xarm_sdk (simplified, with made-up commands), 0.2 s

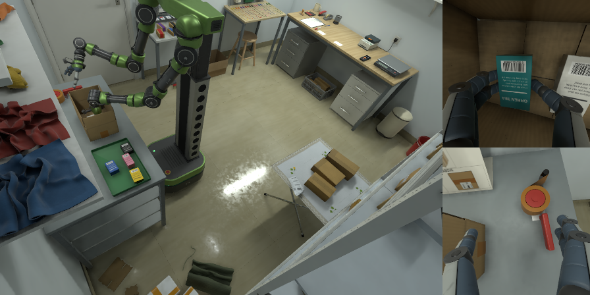R 571 -410 191, 57 0 -82, 0 -100 0, 126, tips 0 -75 145, 12 74 146, -12 74 147. L 525 -98 39, 7 24 -97, 1 -97 -24, 46, tips 0 31 145, 12 -33 147, -12 -30 146. Base. Camera 698 1181 1333, -47 -43 -77, -80 58 16
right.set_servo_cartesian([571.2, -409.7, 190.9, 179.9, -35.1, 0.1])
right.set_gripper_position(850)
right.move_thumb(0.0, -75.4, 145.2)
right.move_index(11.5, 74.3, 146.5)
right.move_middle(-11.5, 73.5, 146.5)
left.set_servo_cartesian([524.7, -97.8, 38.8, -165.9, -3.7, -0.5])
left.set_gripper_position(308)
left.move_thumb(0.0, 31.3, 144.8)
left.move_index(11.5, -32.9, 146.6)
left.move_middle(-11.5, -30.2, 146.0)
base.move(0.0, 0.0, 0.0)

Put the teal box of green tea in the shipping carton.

right.set_servo_cartesian([571.1, -409.9, 190.8, 179.9, -35.1, 0.2])
right.move_thumb(0.0, -76.0, 145.1)
right.move_index(11.5, 73.4, 146.6)
right.move_middle(-11.5, 73.3, 146.8)
left.set_servo_cartesian([524.2, -98.5, 37.0, -166.1, -3.9, -0.6])
left.set_gripper_position(208)
left.move_thumb(0.0, 14.5, 140.8)
left.move_index(11.5, -17.1, 143.7)
left.move_middle(-11.5, -18.2, 143.2)
base.move(0.1, 0.1, 0.0)
